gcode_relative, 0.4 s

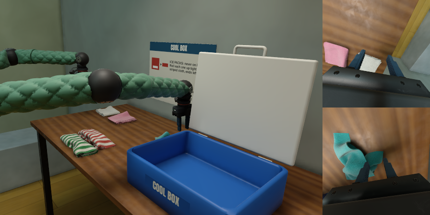R 921 -653 85, 5 -2 -100, 96 -29 5, 40. L 808 80 181, 0 0 -100, 8 100 0, 62. Camera -76 -1317 525, 74 61 -27, 64 -77 3

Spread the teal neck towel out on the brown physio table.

T1 G91 G1 X0.2 Y-2.6 Z-3.7 A0.1 B0.1 C-2.8 S39.7
T2 G91 G1 X-5.4 Y9.0 Z0.8 A0.0 B-0.2 C-4.3 S59.1
